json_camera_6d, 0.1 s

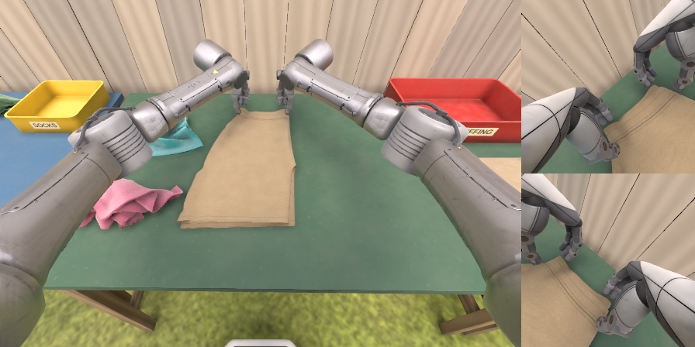R 82 -237 849, -9 67 73, -20 -73 65, 43, tips 14 21 134, 25 80 135, 6 80 135, -11 81 132. L -67 -237 851, 9 67 73, -23 73 -64, 43, tips 14 -21 134, 25 -80 135, 6 -81 135, -12 -81 132. Base. Head 0 49. Camera 544, 0 -66 -75
{"right": {"position": [0.082, -0.237, 0.849], "rotation": [-0.975, 0.090, -0.205, -0.204, -0.735, 0.647], "gripper": 0.043, "thumb": [0.014, 0.021, 0.134], "index": [0.025, 0.080, 0.135], "middle": [0.006, 0.080, 0.135], "ring": [-0.011, 0.081, 0.132]}, "left": {"position": [-0.067, -0.237, 0.851], "rotation": [0.969, 0.107, -0.222, -0.228, 0.732, -0.642], "gripper": 0.043, "thumb": [0.014, -0.021, 0.134], "index": [0.025, -0.080, 0.135], "middle": [0.006, -0.081, 0.135], "ring": [-0.012, -0.081, 0.132]}, "base": [0.000, 0.000, 0.000], "head": [0.000, 0.849]}

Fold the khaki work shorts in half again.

{"right": {"position": [0.079, -0.223, 0.867], "rotation": [-0.975, 0.091, -0.204, -0.203, -0.738, 0.644], "gripper": 0.043, "thumb": [0.014, 0.021, 0.134], "index": [0.025, 0.080, 0.135], "middle": [0.007, 0.079, 0.135], "ring": [-0.011, 0.081, 0.132]}, "left": {"position": [-0.063, -0.225, 0.869], "rotation": [0.970, 0.107, -0.220, -0.226, 0.735, -0.639], "gripper": 0.043, "thumb": [0.013, -0.021, 0.134], "index": [0.025, -0.080, 0.135], "middle": [0.006, -0.081, 0.135], "ring": [-0.012, -0.081, 0.132]}, "base": [0.000, 0.000, 0.000], "head": [0.002, 0.850]}
